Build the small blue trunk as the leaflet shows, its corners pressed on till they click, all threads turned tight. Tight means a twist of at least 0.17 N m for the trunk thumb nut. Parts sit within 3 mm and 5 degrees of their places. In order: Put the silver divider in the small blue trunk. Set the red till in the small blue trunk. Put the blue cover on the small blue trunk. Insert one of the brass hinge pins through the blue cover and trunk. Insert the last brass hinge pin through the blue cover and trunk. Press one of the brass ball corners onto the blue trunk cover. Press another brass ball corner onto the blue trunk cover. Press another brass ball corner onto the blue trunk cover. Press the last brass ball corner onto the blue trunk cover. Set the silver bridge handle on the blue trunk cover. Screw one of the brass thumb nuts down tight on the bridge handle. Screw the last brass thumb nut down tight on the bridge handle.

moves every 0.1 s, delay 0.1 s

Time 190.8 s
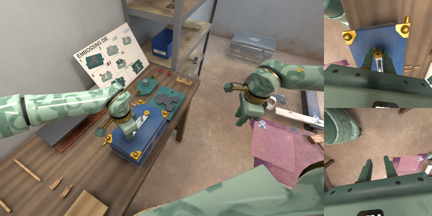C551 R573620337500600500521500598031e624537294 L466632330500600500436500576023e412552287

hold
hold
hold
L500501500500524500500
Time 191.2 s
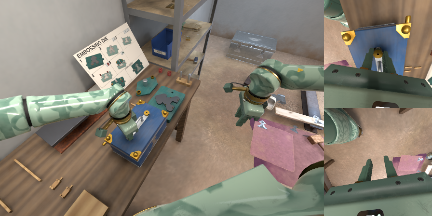C551 R573620337500600500521500598031e624537294 L466632330500600500436500576023e412553288

L500501500500548500500
L500501500500557500500
L500501499499558500500
L500501499499559500500
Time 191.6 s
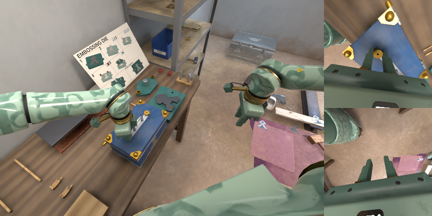C551 R573620337500600500521500598031e624537294 L466632330500600501497499600023e413550289

L500501499499559500500
L500501499499559500500
L500501499499559500500
L499501499499558500500
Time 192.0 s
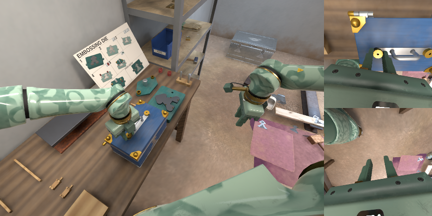C551 R573620337500600500521500598031e624537294 L466632330500600501575499566023e414546290

L499501499499558500500
L499501499499558500500
L499501499499558500500
L499501499500558500500
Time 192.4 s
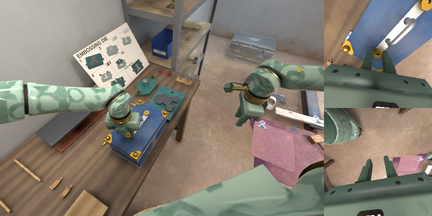C551 R573620337500600500521500598031e624537294 L466632330500600500599500485023e416543291

L499501499500558500500
L499501499499558500500
L499501499499558500500
L498501499499558500500
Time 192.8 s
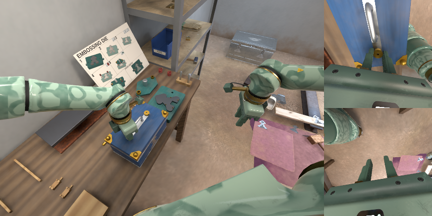C551 R573620337500600500521500598031e624537294 L466633330500600500552500415023e417540292

L498501499499558500500
L498501499499559500500
L498501500499558500500
L498501500499558500500
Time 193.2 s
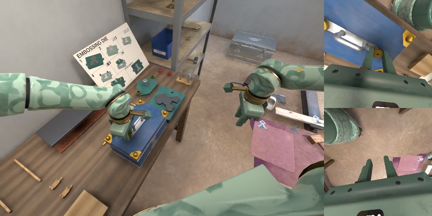C551 R573620337500600500521500598031e624537294 L466633330500600501467501405023e418538292

L498501500499557500500
L498501500500557500500
L498501500500558500500
L498501500500558501500
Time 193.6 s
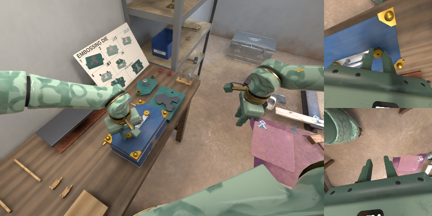C551 R573620337500600500521500598031e624537294 L466633330501600500407501463023e419536292

L498502500500555500510
L498502500500534500507
L499501500500512500500
L501499500
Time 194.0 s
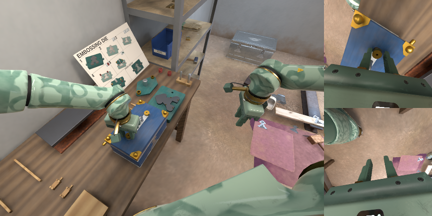C551 R573620337500600500521500598031e624537294 L466633330501600500403500525030e420536292

L501499500500496501500
L500499499500476501500
L499499499500454500500
L500500500500444500500
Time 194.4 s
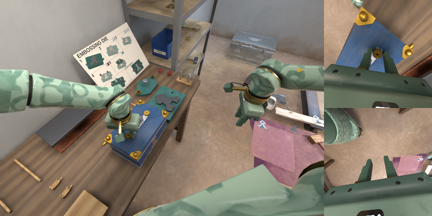C551 R573620337500600500521500598031e624537294 L466633330500600500400500502030e420536293

L500500500501442500500
L500500500501442501500
L500499499500443500500
L500499499500443500500
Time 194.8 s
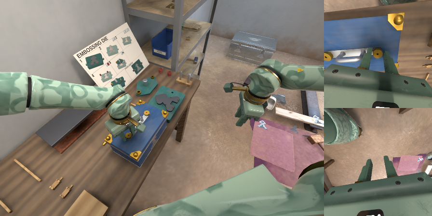C551 R573620337500600500521500598031e624537294 L466633330500600500434500425030e419537292

L500500500501442500500
L500500500501441500500e500501500
L500500499500443500500
L500499500500442501500
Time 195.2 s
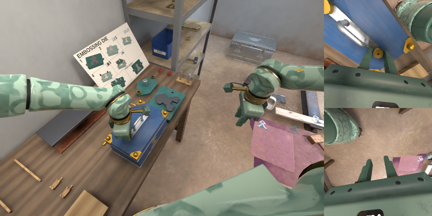C551 R573621337500600500521500598031e624537294 L466633330500600500514500401030e418539292

L500500500500442501500
L500500500501443500500
L500500499501442500500
L500499499501442500500
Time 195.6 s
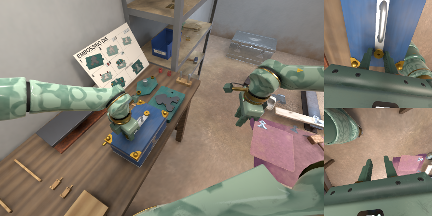C551 R573621337500600500521500598031e624537294 L466634330500600500585500447030e418540291

L500499500500442501500
L500500500500443500500
L501500499500442500500
L500500499500442501500
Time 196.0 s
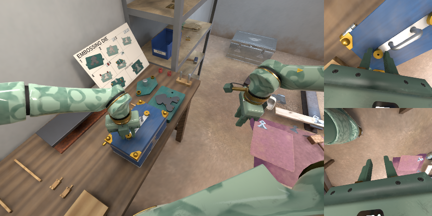C551 R573621337500600500521500598031e624537294 L466633330500600500595500531030e416543291

L500500499501442501500
L500500500501442500500
L500500500500443500500
L500500499500442500500
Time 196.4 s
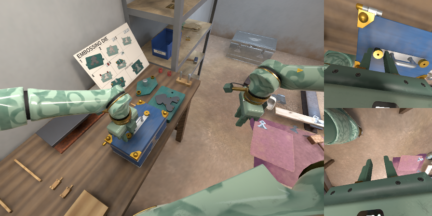C551 R573621337500600500521500598031e624537294 L466633330500600500538500592030e414547290

L500499500500442501500
L500500499500443501500
L500500500501447500469
L500500500501466500500
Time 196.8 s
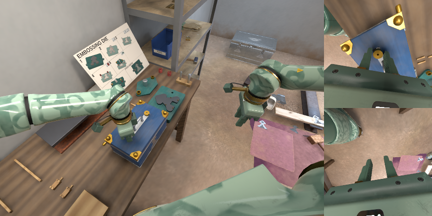C551 R573621337500600500521500598031e624537294 L466633330500600500455500589029e413551288

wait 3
L500499500500500500500
hold
hold
L500499500500524500500
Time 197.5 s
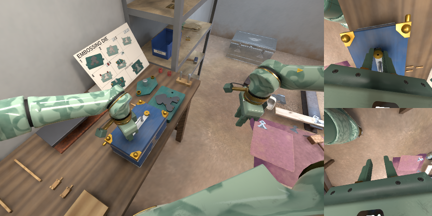C551 R573621337500600500521500598031e624537294 L466633330500600500438500578023e413553288

L500499500500549500500
L500500499500557500500
L500500499500557500500
L500500499499558500500
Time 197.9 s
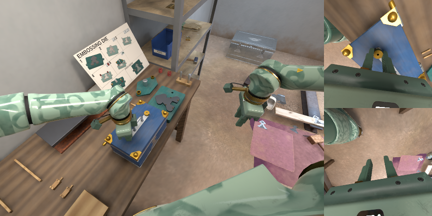C551 R573621337500600500521500598031e624537294 L466634330500600500490500599022e413550289

L499500499499559500500
L499500499499558500500
L499500499499558500500
L499500500499558500500
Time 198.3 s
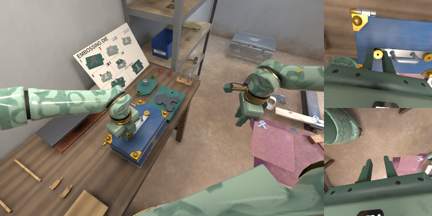C551 R573621337500600500521500598031e624537294 L466634330500600501570500571022e415546290

L499500500499558500500
L499500500500558500500
L499500500500558500500
L499500499499559500500
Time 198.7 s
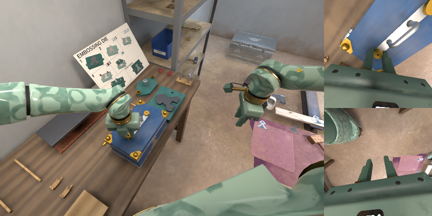C551 R573621337500600500521500598031e624537294 L466634330500600500600500493022e416543291

L499500499499558500500
L499500500499558500500
L499500500499558500500
L499500500499558500500
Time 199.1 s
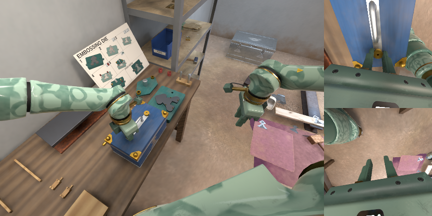C551 R573621337500600500521500598031e624537294 L466634330500600500558500419022e418540292

L499500500499558500500
L499500500499557500500
L499500500499558500500
L498500500499558500500
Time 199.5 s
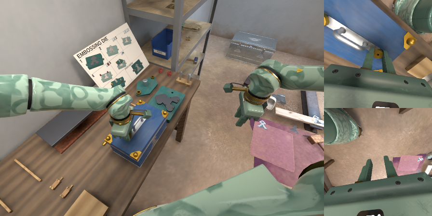C551 R573621337500600500521500598031e624537294 L466634330500600501475501403022e419538292

L498500500499558500500
L499500500499558500500
L499500500499558500500
L499500500499558500500
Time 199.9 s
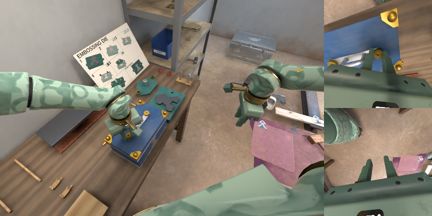C551 R573621337500600500521500598031e624537294 L466634330500600500410500457022e420537293

L499500500500554500510
L499500500500534500509
L499499500500508500500
L500499499500477500500
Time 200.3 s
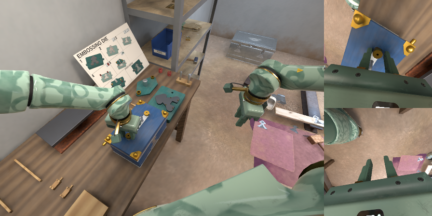C551 R573621337500600500521500598031e624537294 L466634330500600501404500528031e421536293

L500500499500454500500
L500500499500444500500
L500499500500442500500
L500499500500442500500
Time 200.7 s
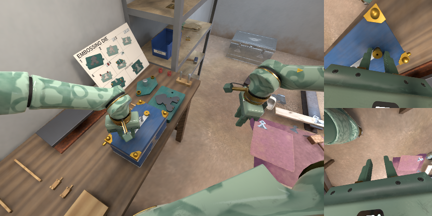C551 R573621337500600500521500598031e624537294 L466634330500600500404500473031e420537292

L500500500500441501500
L500500499500442501500
L501500499501442500500e499501500
L500500500501442500500
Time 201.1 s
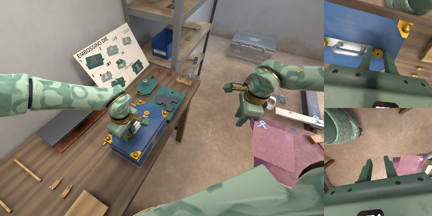C551 R573621337500600500521500598031e624537294 L466634330500600500459500409031e419538292

L500499500501442500500
L500499499500443500500
L500500499500442500500
L500500500500441501500
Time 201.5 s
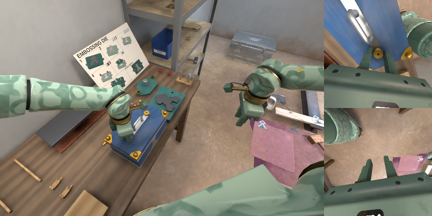C551 R573620337500600500521500598031e624537294 L466633330500600500543500410031e418539292

L500500500501442501500
L500500499501442500500
L500500499501442500500
L500499500500442500500
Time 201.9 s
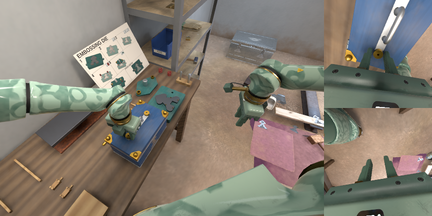C551 R573620337500600500521500598031e624537294 L466634330500600500597500476031e417542291

L501499500500443500500
L500500500500442501500
L500500499500442501500
L500500499500442500500
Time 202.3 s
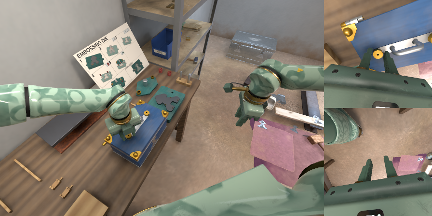C551 R573620337500600500521500598031e624537294 L466633330500600500581500558031e415545290

L500500500501442500500
L500500500501442501500
L500499499500442500500
L500500499500442500500e497506497
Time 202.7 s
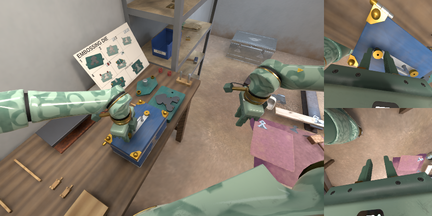C551 R573620337500600500521500598031e624537294 L466633330500600500507500600031e414549289

L500500500500447500469
L500500500500466500500
hold
hold
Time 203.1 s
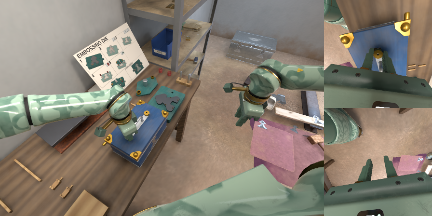C551 R573620337500600500521500598031e624537294 L466634330500600500440500580022e413552288

hold
hold
L500500499500524500500
L500500499500548500500
L500500500500557500500
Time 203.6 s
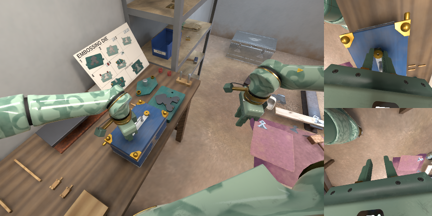C551 R573620337500600500521500598031e624537294 L466634330500600500450500586022e413551288

L499500500500558500500
L499500500500558500500
L499500500500558500500
L499500500500558500500
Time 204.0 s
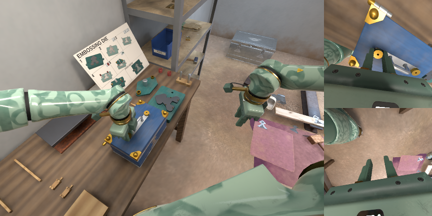C551 R573620337500600500521500598031e624537294 L466634330500600500533500594022e414547290

L499500500500559500500
L499500500499558500500
L499500500499557500500
L499500500500557500500
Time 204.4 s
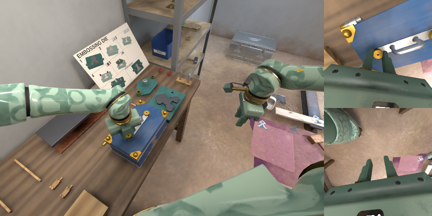C551 R573620337500600500521500598031e624537294 L466634330500600500594500534022e416544291

L499500500500559500500
L499500500500558500500
L499500500500558500500
L499500500499558500500
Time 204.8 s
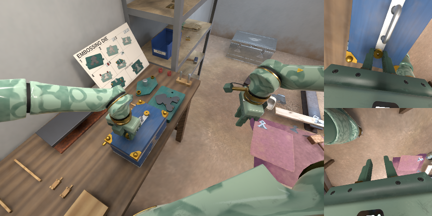C551 R573620337500600500521500598031e624537294 L466634330500600500587500451022e417541292

L499500500499558500500
L499500500499558500500
L499500500499558499500
L499500500499558499500
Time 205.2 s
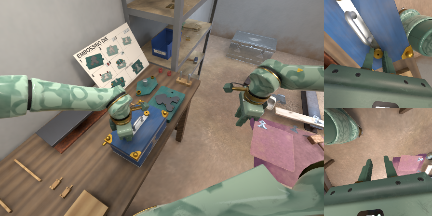C551 R573620337500600500521500598031e624537294 L466634330500600501518501402022e419539292

L499500500499558500500
L499500500500557500500
L499500500500558500500
L499500500499558500500
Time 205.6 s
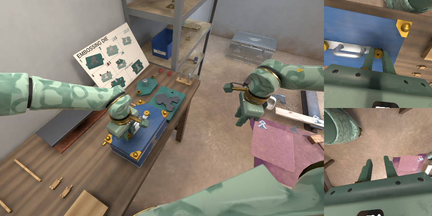C551 R573620337500600500521500598031e624537294 L466634330500600500436501423022e420537292

L499500500499558500500
L499500500500558500500
L499500500500554500510
L499500500500534500509
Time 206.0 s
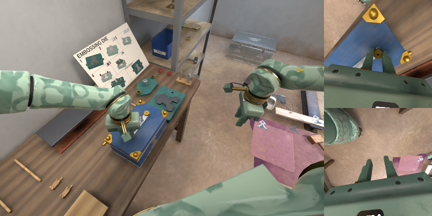C551 R573620337500600500521500598031e624537294 L466634330500600500400500499022e421536293

L499500499500508500500
L500500499500478500500
L500499500500454500500
L500499500500444500500
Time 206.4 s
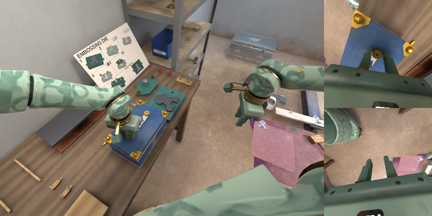C551 R573620337500600500521500598031e624537294 L466634330500600500401500515031e421536293

L500500499500442500500
L500500499500442501500
L501499500501441501500
L501499500501442500500
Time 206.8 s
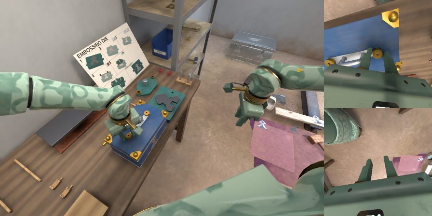C551 R573620337500600500521500598031e624537294 L466634330500600500424500435031e420537292

L500500499501442500500
L500500499500442500500
L500500500500442500500e500502500
L500500500501442500500
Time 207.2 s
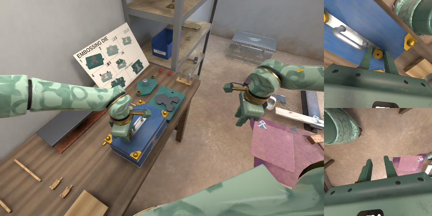C551 R573620337500600500521500598031e624537294 L466634330500600500501500400031e419539292

L500499500501442501500
L499499499500442500500
L500500500500443500500
L500501499500443500500
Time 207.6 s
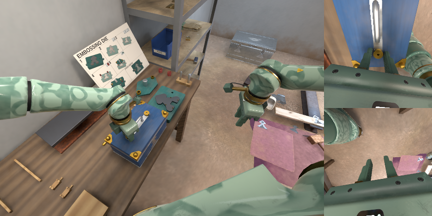C551 R573621337500600500521500598031e624537294 L466634330500600500577500437031e418540292

L501500499501442501500
L500499500501442501500
L500499500500442500500
L500500500500442500500
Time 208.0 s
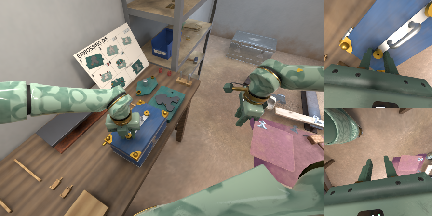C551 R573621337500600500521500598031e624537294 L466634330500600500598500518031e416543291

L500500499500442500500
L500500499501442501500
L500499500501442501500
L500500499500442500500
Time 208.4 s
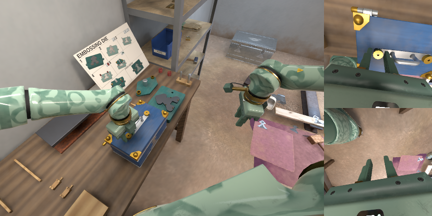C551 R573620337500600500521500598031e624537294 L466634330500600500549500587031e415546290

L500500499500442500500
L500500500500443500500
L500500500500446500469
L500500499500467500500
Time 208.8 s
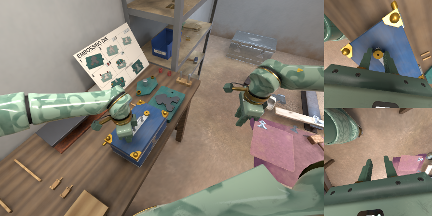C551 R573620337500600500521500598031e624537294 L466634330500600500465500594031e413551288

L500500500500488500500
L500500500500498500500
hold
hold
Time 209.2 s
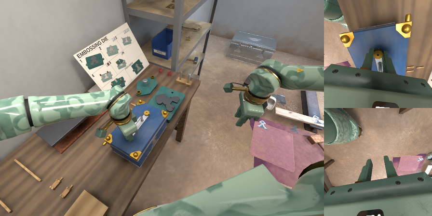C551 R573620337500600500521500598031e624537294 L466634330500600500439500579023e413553288

L500500500500525500500
L500500500500549500500e504487505
L500500500500557500500
L500500500500557500500
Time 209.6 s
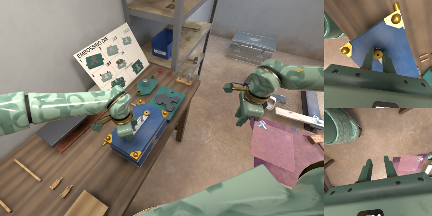C551 R573620337500600500521500598031e624537294 L466634330500600500481500598023e414550289

L500500499500558500500
L500500499500558500500
L500500499500558500500
L500500499499558500500
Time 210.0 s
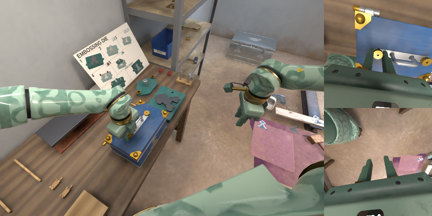C551 R573620337500600500521500598031e624537294 L466634330500600501563500578022e415546290

L500500499499558500500
L499500499499558500500
L499500499499558500500
L499500499499558500500
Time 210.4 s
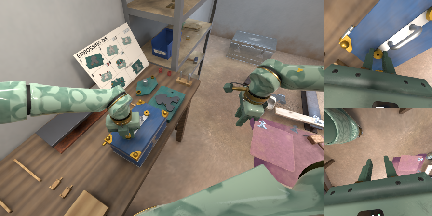C551 R573620337500600500521500598031e624537294 L466634330500600500600500502022e417543291

L499500499499558500500
L499500499499558500500
L499500499499558500500
L499500499499558500500
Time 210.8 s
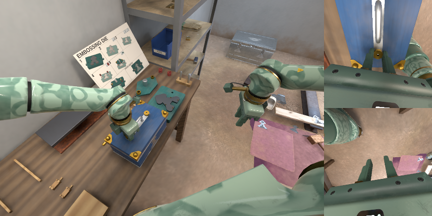C551 R573620337500600500521500598031e624537294 L466634330500600501566501425022e418540292

L499500500499558500500
L499500500499558500500
L499500500499558500500
L498500500499558500500
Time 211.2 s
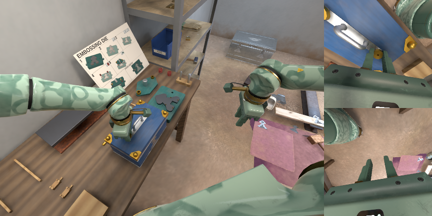C551 R573620337500600500521500598031e624537294 L466634330500600501485501401022e419538292

L498500500499558500500
L499500500499558500500
L499500500499558500500
L499500500499558500500
